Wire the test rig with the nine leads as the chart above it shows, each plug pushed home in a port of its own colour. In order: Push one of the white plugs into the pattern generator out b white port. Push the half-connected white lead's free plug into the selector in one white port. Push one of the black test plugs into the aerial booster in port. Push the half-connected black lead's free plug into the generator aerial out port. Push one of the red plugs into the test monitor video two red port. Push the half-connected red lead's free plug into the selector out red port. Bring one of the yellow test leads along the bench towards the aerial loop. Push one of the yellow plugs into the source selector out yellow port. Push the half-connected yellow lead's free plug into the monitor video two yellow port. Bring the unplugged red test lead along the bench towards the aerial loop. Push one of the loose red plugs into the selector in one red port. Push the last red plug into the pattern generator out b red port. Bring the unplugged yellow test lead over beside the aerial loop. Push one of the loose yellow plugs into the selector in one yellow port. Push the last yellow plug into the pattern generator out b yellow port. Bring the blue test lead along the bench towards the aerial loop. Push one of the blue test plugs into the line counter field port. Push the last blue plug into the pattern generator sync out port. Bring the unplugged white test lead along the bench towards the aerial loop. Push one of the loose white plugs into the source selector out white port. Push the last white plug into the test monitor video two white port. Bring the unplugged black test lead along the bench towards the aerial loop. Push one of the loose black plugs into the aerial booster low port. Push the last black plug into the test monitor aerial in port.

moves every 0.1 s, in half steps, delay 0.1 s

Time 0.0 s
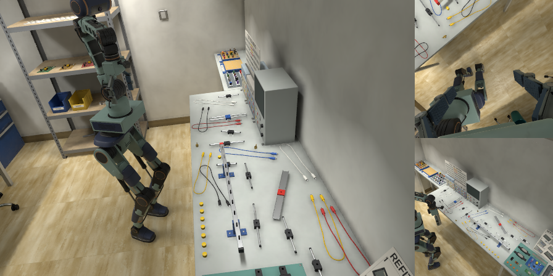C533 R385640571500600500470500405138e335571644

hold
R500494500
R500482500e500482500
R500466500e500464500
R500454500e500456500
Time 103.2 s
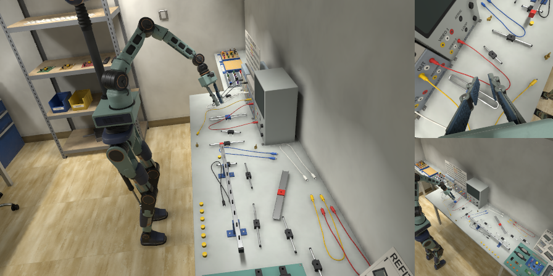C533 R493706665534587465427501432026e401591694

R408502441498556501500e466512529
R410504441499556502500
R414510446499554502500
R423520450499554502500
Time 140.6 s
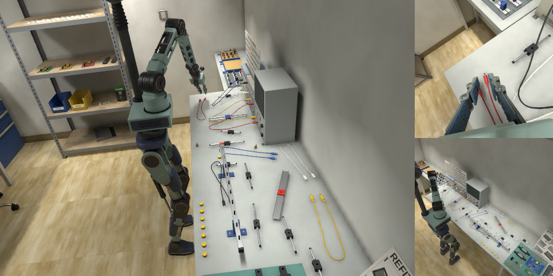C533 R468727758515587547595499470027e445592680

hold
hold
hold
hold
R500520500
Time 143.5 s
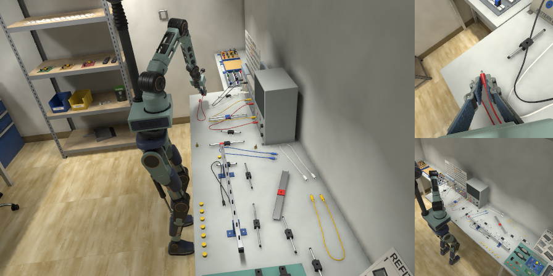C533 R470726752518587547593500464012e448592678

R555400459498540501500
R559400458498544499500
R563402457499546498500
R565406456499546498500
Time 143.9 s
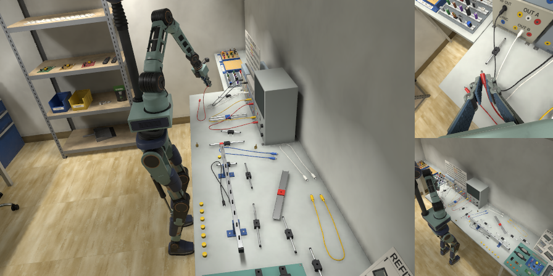C533 R482705743530587539579500439012e430577672

R573418448499550498500
R579434440499554498500
R586464432499554498500
R591494427498552499500
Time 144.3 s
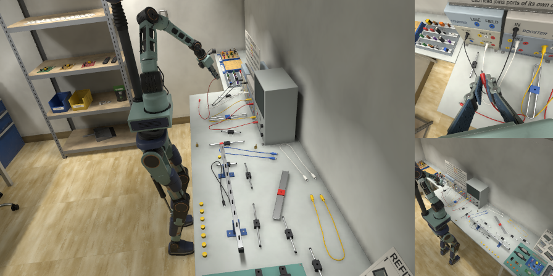C533 R498689731542587526551501414012e411574672

R590524423498550499500
R584546426499546498500e520558553
R575556439499536498500e533560549
R570558453499528498500
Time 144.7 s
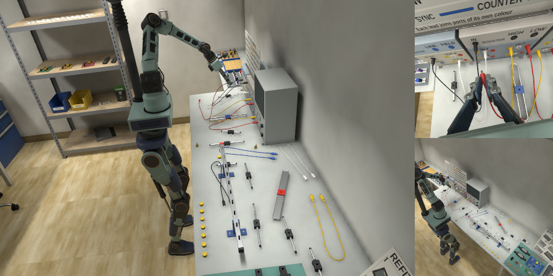C533 R517695714549587509517500402012e412584682

R560558468499518498500
R548554485502508499500
R541550498502504499500
R537548501
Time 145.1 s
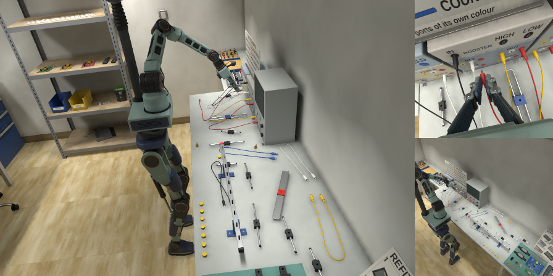C533 R529708709550587503505500400012e423595689

R532542502
R523532502
R513516501
hold
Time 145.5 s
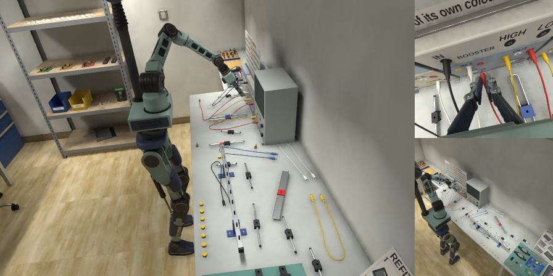C533 R535716709550586503505500400012e431602691

hold
R500500500
R502500499
R512498499
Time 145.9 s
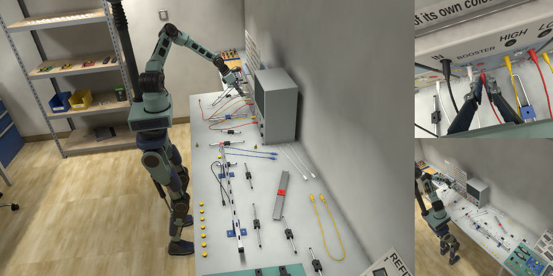C533 R535716709550586503505500400012e432602691

R523498500499500498500
R521500501
R515500502
R515498502
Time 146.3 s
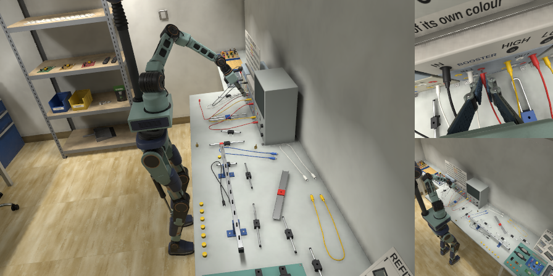C533 R539716709551586503505500400012e434604691

R516498500499500498500
R521498501501500496500
R525496502
R527496501500500494500
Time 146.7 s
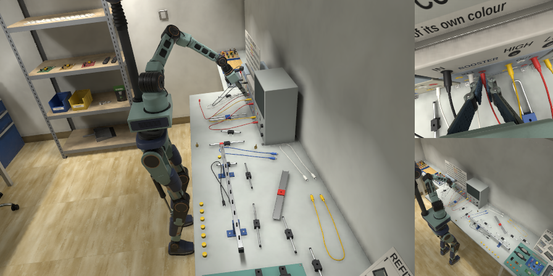C533 R541716709551586502505500400011e435605691

R532494502502500491500
R531494500
R523496500
R513496501501500496500
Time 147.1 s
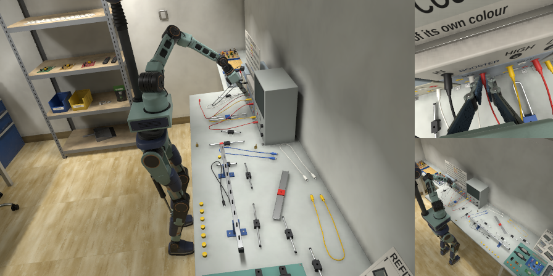C533 R542716710551586503505500400011e436605691

R504496499
R498498499501500498500
R496498499500502500500
hold
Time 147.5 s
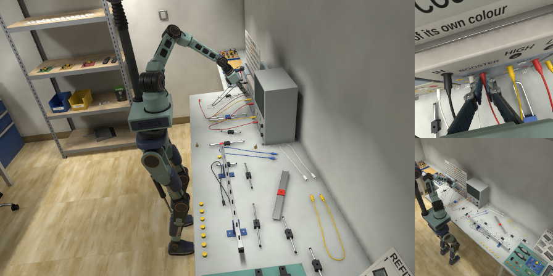C533 R542716710552585503506500400011e436604691

hold
hold
R496498499500500500510
R496498499500500500508
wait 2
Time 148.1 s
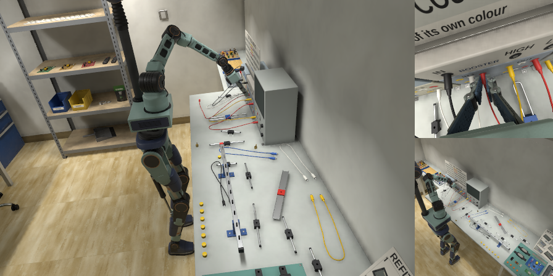C533 R542716710552586502505500400011e436605691

hold
hold
hold
R500502500
R491494498
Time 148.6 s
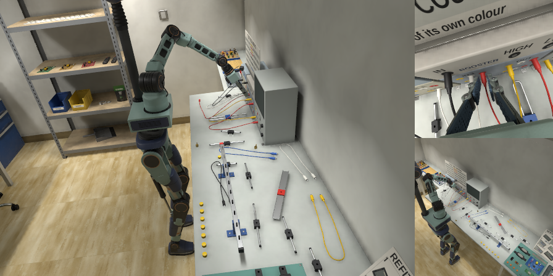C533 R542715710552586502505500400020e435605691

R477480498
R467458498500500500507e458472497
R460436498
R459420502500496500500
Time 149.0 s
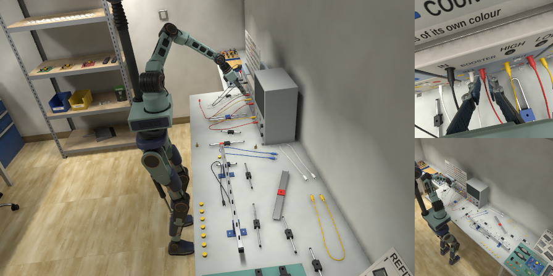C533 R537711709552586503505500400021e430601691

R460406512498492501500
R445416529498482501500
R420450550498468501500
R401480563498458501500
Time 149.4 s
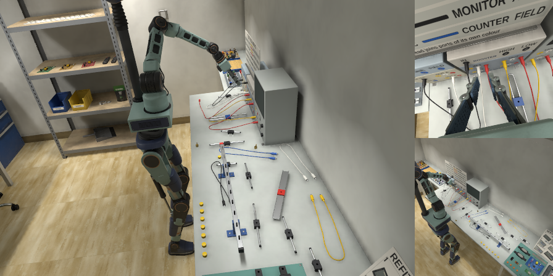C533 R527693712551586506512500401027e419589685

R395494566500456500500
R393498567501456502500e472460462
R395500565499456502500
R395500566501456502500
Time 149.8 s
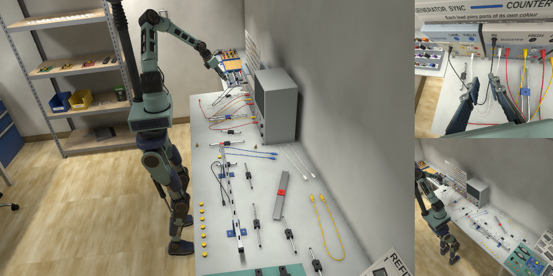C533 R505690726546586522543500410027e410578676

R395500566501456502500
R395500565500458500500
R393502565500456500500
R398514562501452502500
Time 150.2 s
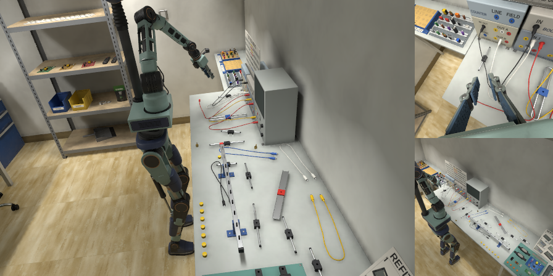C533 R482690740537586535570499428027e408572670

R415534553501452502500
R434556542499452502500
R458574528499456502500
R481582513501462502500
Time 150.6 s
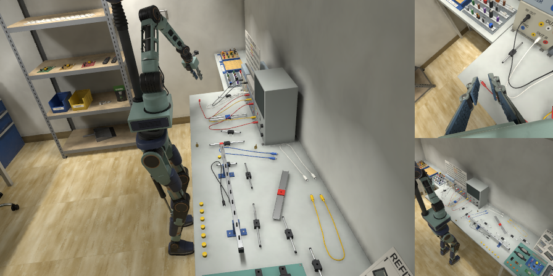C533 R462698752522587545591498458027e418572669

R495582505502466501500
R501580502503470503500
R502580501501470504500
R504570501501474502500
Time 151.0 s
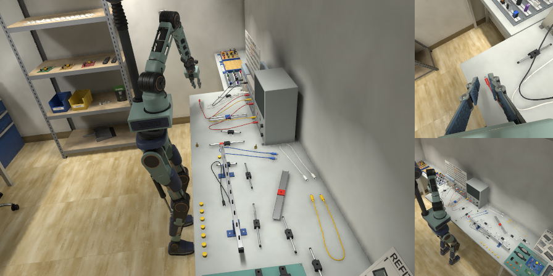C533 R459715754509587549599499483027e443582672

R504554499501482502500
R501534498501490502500
hold
hold
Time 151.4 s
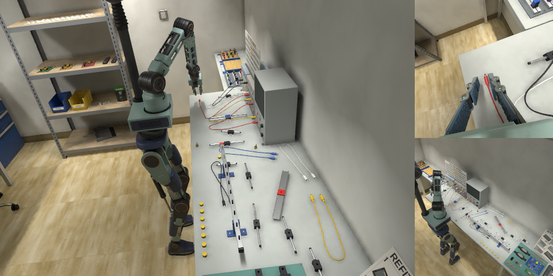C533 R459727754501587550600500498027e457592673

R499500498500500500500
hold
R499510498500500500493
R498526494
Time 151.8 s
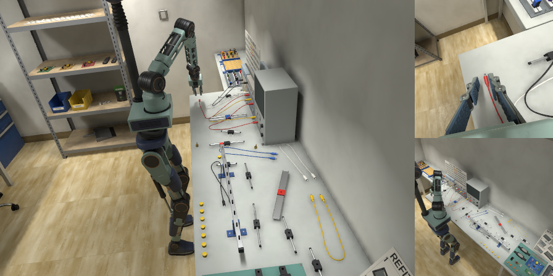C533 R459728754501587550600500498027e458593672

R500540492
R501548489
R502544491
R501536496502500499500
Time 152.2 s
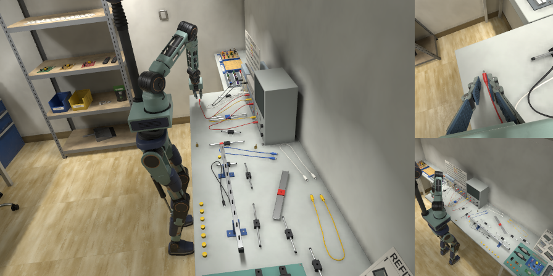C533 R459735752501587550600500498020e462598674

R500522500
hold
R500500500
R500498500500500500481
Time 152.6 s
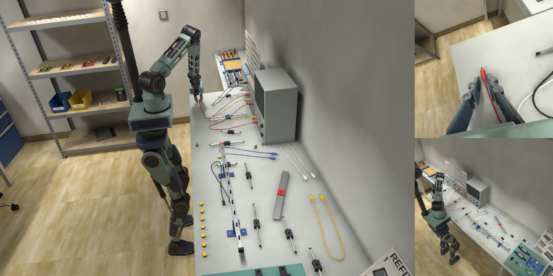C533 R459741752501586550600500498020e465603675

R500500500
hold
hold
hold
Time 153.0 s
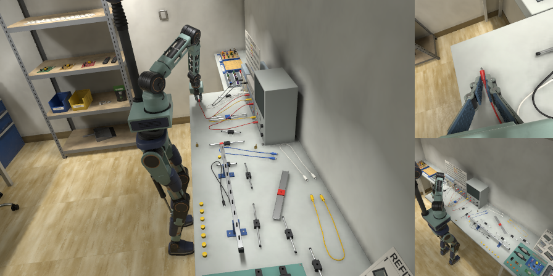C533 R459740752501586550600500498010e465603675

hold
hold
hold
hold
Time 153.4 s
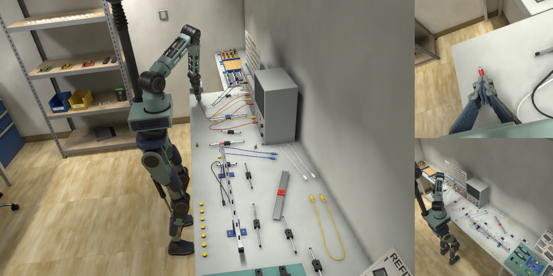C533 R459740752501586550600500498000e465603674

R500504500500500500520
hold
hold
hold
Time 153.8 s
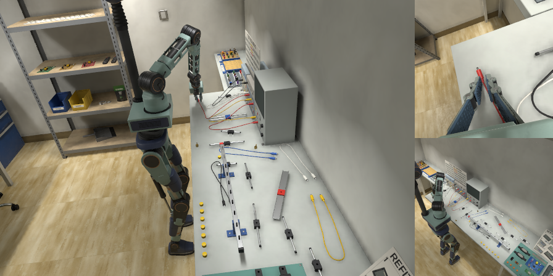C533 R459740751501586551600500498021e465603674

hold
R500486500
R500464500
R499444502
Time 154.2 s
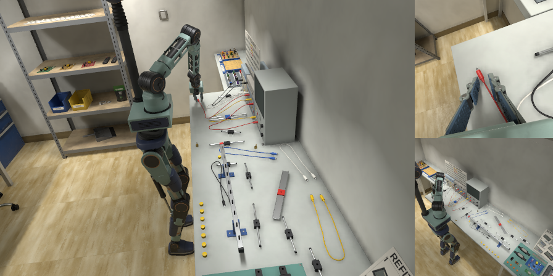C533 R459739752501586550600500498026e465602674

R498432507
R497448513498496501500
R496482516498492501500
R499506513500492500500
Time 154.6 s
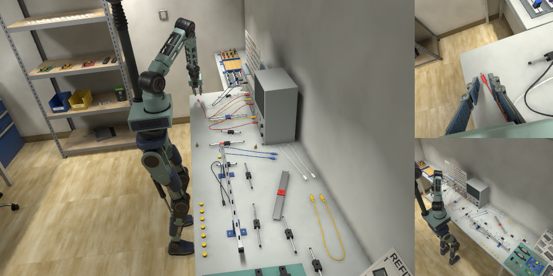C533 R459727754500587550600500501026e459592671

hold
hold
hold
R498502501500500500493
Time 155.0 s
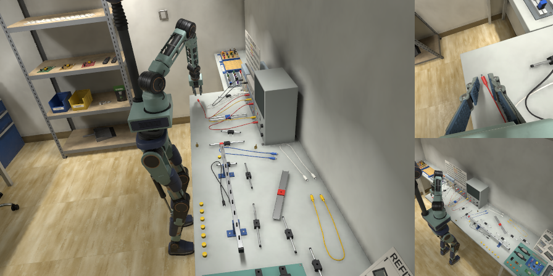C533 R459728755499587550600500503026e460594672

R498510501500494500500
R498520501500488500500
R500530500500480500500
R500536500500476500500
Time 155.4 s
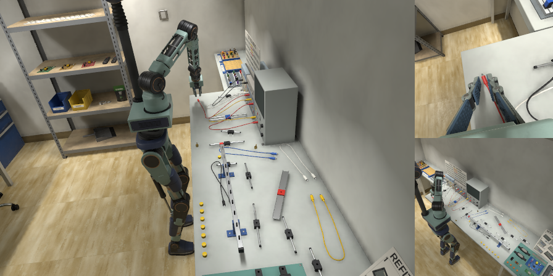C533 R458731755495587550600500509019e462596672

R498540501500480500500
R498536501500486500500
R500532500
R499524498500498500500
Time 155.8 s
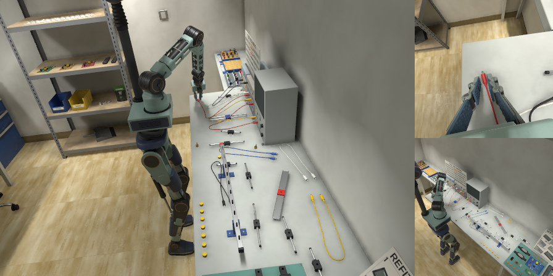C533 R458739755489587548597500523019e469605672

R500512500
hold
hold
R500504500500500500491
R500504500500500500491
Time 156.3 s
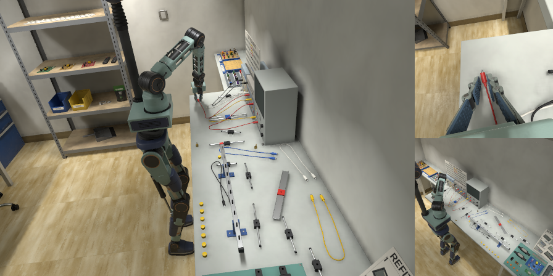C533 R458741755489587548597500523019e470607672

R500504500500500500491
R500502500500500500488
hold
hold
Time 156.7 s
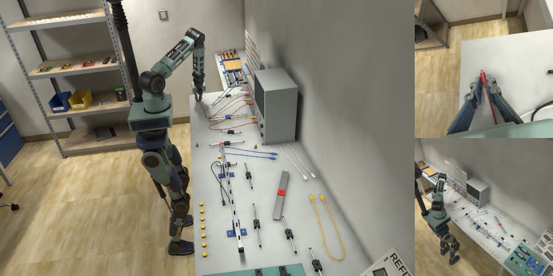C533 R458741755488587549597500523011e470607672

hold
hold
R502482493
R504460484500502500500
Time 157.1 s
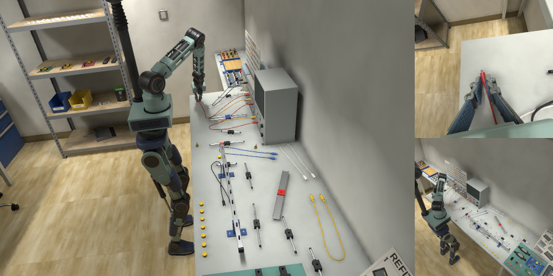C533 R458741755488587549597500523011e470607672

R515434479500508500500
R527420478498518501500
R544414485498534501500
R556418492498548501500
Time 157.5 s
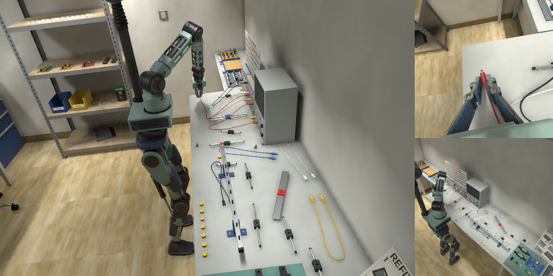C533 R462728751492587549599500516012e467595666

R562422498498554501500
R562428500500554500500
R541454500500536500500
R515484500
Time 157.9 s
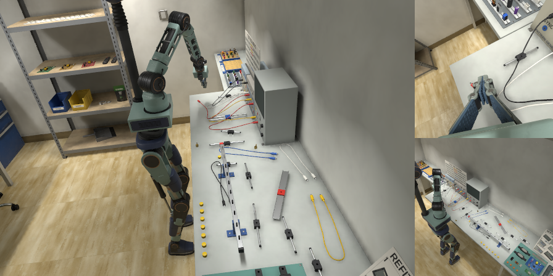C533 R475711750510587549598501478000e451580665

hold
R500500500500500500526
R496500499500496500500
R488504501500488500500
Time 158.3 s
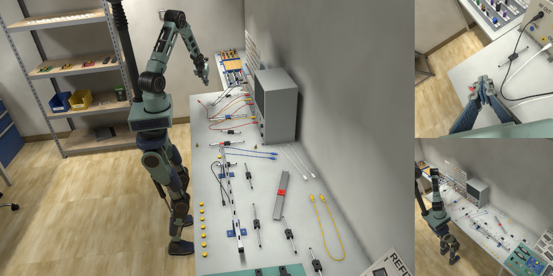C533 R477709750513587548596501473000e448578666

R476512502500478500500
R468520504500470500500
R460530504500464500500
R454536506502456499500
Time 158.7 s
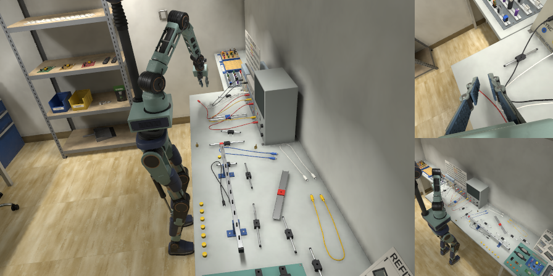C533 R472711750506587549599501487026e453581664

R456540505502454499500
R462542504500454500500
R472542503500456500500
R482540501500464500500
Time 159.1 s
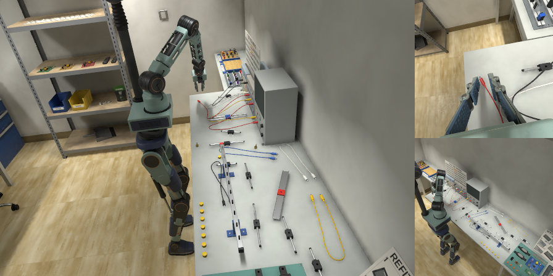C533 R462720751490587548598500520026e465590663

R491532498501472502500
R494524500502480501500
R500516500502488499500
hold
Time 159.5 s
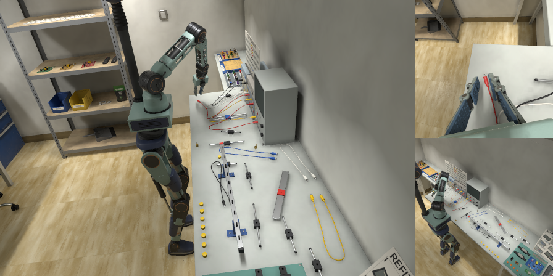C533 R460727751479587545591500542026e474599663

hold
hold
R500520500
R501540502
